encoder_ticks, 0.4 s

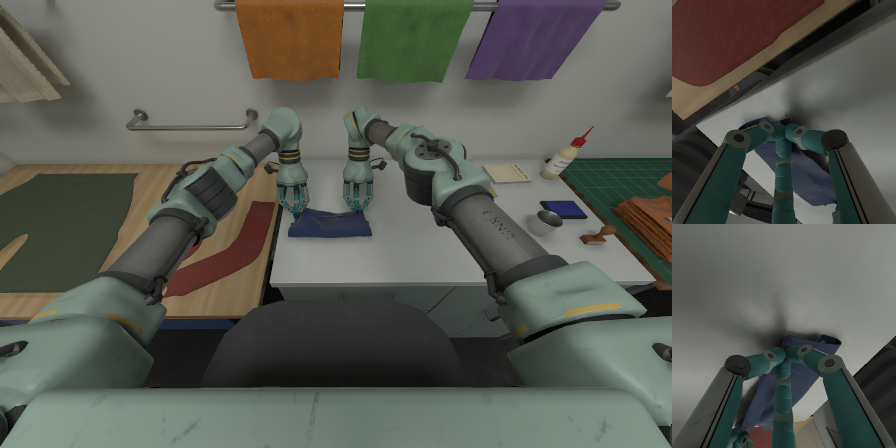R joints 85 -3 -109 25 -106 117 -12, 584 -66 453, -33 -1 -94, -94 1 33, 0, tips 0 -7 147, 9 6 147, -5 2 146. L joints 74 9 -66 43 130 -141 -93, 569 122 453, -36 -2 -93, 93 0 -36, 0, tips 0 8 145, 6 -2 143, -5 -3 143. Torso joints 348. Base. Head 0 52. Camera 104 0 974, 62 0 -79, 0 -100 0
3017,2009,809,2335,845,3377,1916,0,0,-7,147,9,6,147,-5,2,146,2887,2147,1296,2536,3528,448,991,0,0,8,145,6,-2,143,-5,-3,143,348,0,0,2048,2046,2636

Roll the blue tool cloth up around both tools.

3028,2039,815,2405,857,3321,1982,10,0,8,138,-14,-7,132,14,-8,132,2890,2138,1310,2511,3489,466,956,0,0,-3,138,-9,5,134,9,5,134,348,0,0,2048,2046,2636
